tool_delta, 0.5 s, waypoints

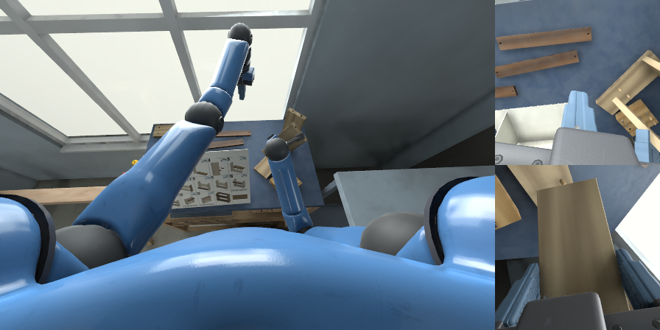R 146 622 422, 24 78 57, -61 -34 72, 90. L -23 503 615, 0 100 0, 97 0 -24, 0. Base. Head -2 62. Camera 1677, 0 88 47, 100 0 0

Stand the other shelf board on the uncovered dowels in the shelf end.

R510515520519484471490 L501500500500500500501 B500500500
